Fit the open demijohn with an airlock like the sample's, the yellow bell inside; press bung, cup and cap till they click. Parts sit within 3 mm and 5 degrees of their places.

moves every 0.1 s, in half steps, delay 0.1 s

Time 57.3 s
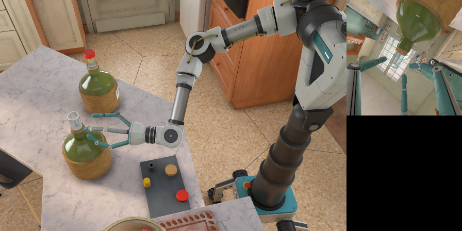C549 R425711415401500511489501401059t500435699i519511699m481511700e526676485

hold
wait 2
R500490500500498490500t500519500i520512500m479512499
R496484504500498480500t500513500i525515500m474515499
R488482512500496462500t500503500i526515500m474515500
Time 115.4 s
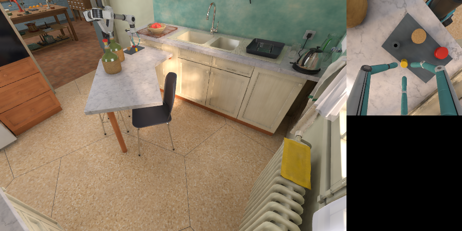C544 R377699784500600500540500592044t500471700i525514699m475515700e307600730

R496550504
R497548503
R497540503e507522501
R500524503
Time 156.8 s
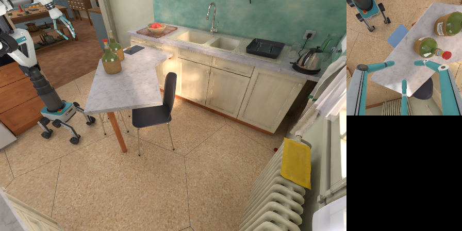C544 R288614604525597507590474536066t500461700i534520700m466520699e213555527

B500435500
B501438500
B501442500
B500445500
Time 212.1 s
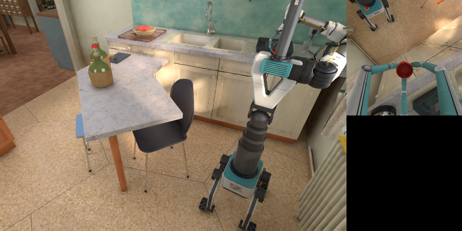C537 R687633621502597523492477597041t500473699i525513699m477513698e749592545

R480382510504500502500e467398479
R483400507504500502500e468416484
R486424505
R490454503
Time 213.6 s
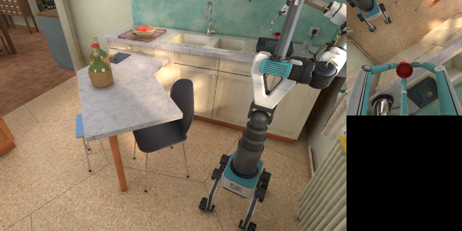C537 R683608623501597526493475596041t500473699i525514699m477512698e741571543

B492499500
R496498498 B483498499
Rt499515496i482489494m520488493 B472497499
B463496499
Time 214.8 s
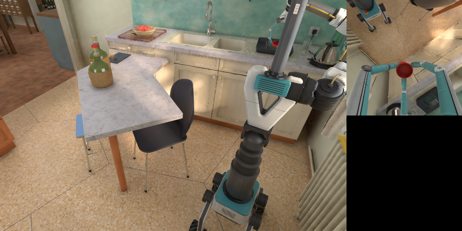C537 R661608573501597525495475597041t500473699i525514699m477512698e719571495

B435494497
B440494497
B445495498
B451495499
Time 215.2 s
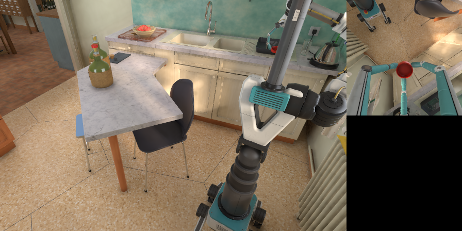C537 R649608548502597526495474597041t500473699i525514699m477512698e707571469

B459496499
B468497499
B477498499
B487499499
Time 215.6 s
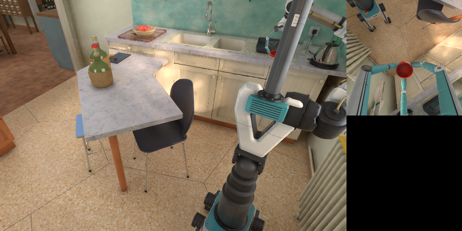C537 R642608533502597526496474597041t500473699i525514699m477512698e699571453

B495500498
B496501494
B491502485
B483504476
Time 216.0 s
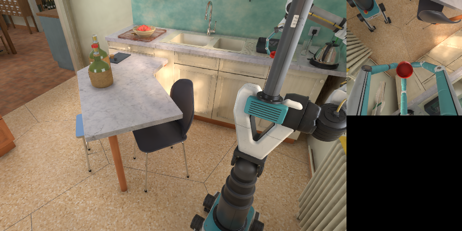C537 R642609530502597525497475597041t500473699i525514699m477512698e697571448

B476506467
B471508459
B466509451
B460511444
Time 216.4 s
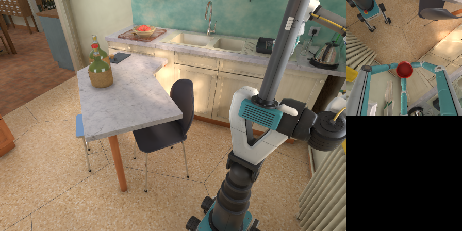C537 R647608515505597525507475596041t500473699i525514699m477512698e693571431

B456512438
B452514432
B449515427
B447516423
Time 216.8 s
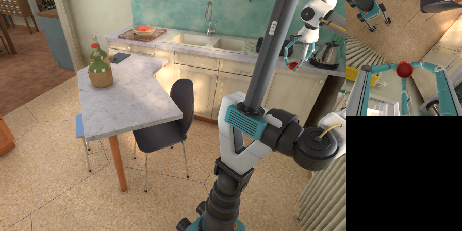C537 R651608488509597524526475593041t500473699i525514699m477512698e681571399

B445516421
B443517419
B443517418
B443518418
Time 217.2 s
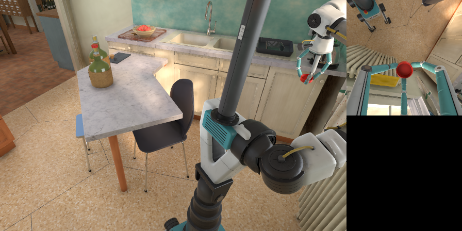C537 R649608455515597521547475584041t500473699i525514699m477512698e657571361

B444517419
Rt499515496i482488494m520489493 B445517421
B447516424
B450514429
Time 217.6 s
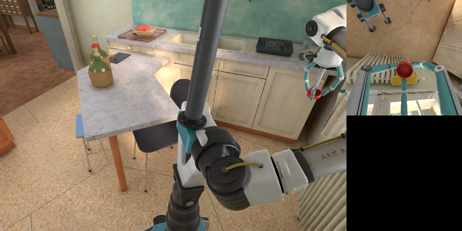C537 R639608423519597517566474570041t500473699i525513699m477513698e623571330

B454513434
B458512439
B462511446
B468509453
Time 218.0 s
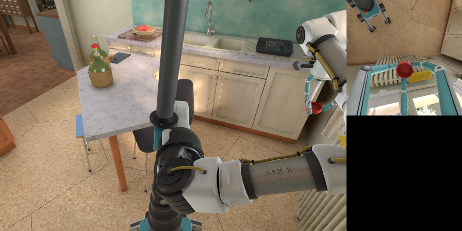C537 R625608400522597513579474556041t500473699i525513699m477513698e591571310

B473507461
B479505470
B485504478
B491502487
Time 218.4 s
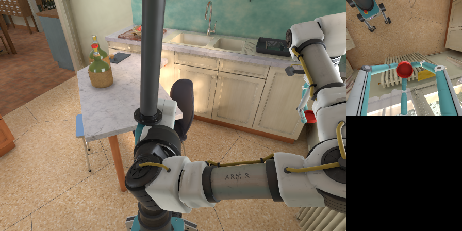C537 R616608388524597510584474547041t500473699i525513699m477513698e569571302

Rt499515496i481490494m520487493
B496500499
B492501499
Rt499515496m519488493 B486501498
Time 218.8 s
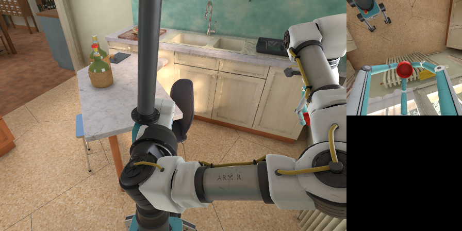C537 R614608386523597510585475546041t500473699i525514699m477512698e564571300

B481501497
B475502496
B470502496
B465503495
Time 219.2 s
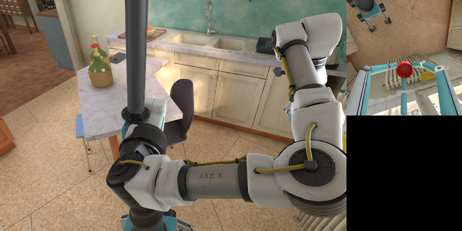C537 R605608386524597509586475545042t500473699i525514699m477512698e556571301

B460503494
B456503493
B452503492
B448504491
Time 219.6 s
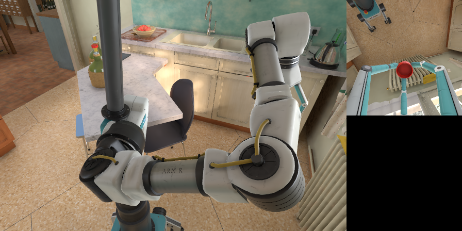C537 R587608388524597509587475543042t500473699i525514699m477512698e538571303

B443504491
B440504491
B437505490
B435505490
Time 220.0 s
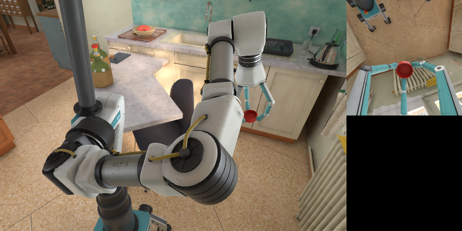C537 R563608390524597508588475541042t500473699i525514699m477512698e512571306

B432505489
B430505489
B428506489
B427506489
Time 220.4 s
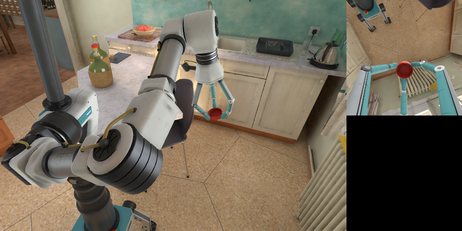C537 R534608393524597507589475538042t500473699i525514699m477512698e481571311

B426506488
B426505488
B426505488
B426505488
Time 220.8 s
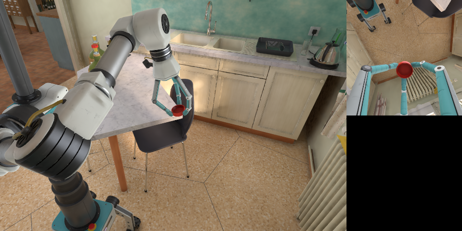C537 R502608397525597506590475535042t500473699i525514699m477512698e447571318

B426506488
Rt499515496i482488494m520489493 B427506489
B429506489
B431505489
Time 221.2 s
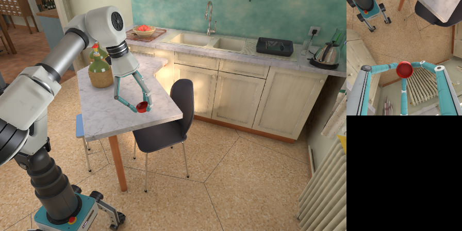C537 R471608403525597506591475532042t500473699i525514699m477513698e413571325

B433505489
B436505490
B439504490
B442504491
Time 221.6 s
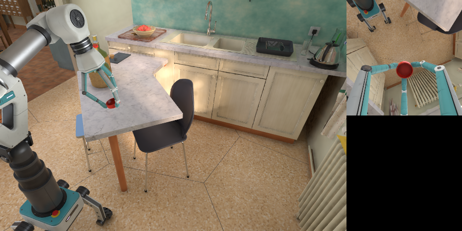C537 R444608409525597505592474529042t500473699i525513699m477513698e383571333

B445504492
B449504492
Rt499515496i481489494m520487493 B454503492
B458503493
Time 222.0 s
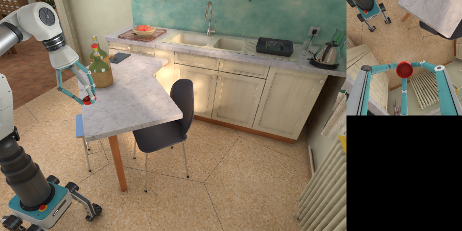C537 R422608414525597504593474526042t500473699i525513699m477513698e358571340

B462503494
B467502495
B473502496
B478502497
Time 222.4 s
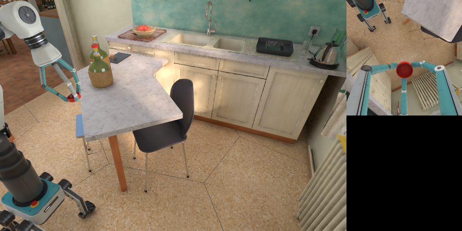C537 R407608418525597504593474525041t500473699i525514699m477512698e340571346

B483501497
B488500498
B493500499
hold
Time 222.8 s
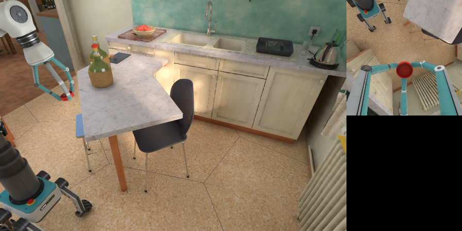C537 R400608420525597503594475524041t500473699i525514699m477512698e332571348

hold
hold
hold
hold
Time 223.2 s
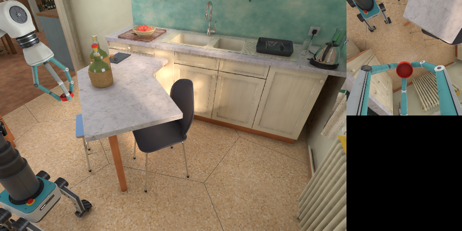C537 R400608420525597504594475524041t500473699i525514699m477512698e332571349

B498500501
B491502505
B481505511
B470508518
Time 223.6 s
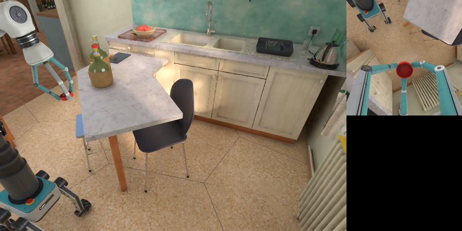C537 R399608422525597504594475525041t500473699i525514699m477512698e331571350

B461510523
B453511528
B446512532
B440513536
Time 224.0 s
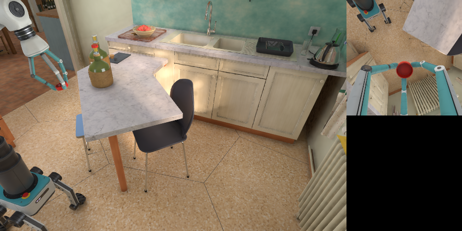C537 R385608443525597506591475532041t500473699i525514699m477512698e324571364

B436514538
B434514539
B434514539
B436514538
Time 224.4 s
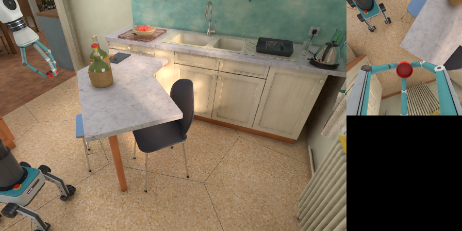C537 R360608472524597508587475542041t500473699i525514699m477512698e310571385

B440513535
B445512532
B452511529
B460510524
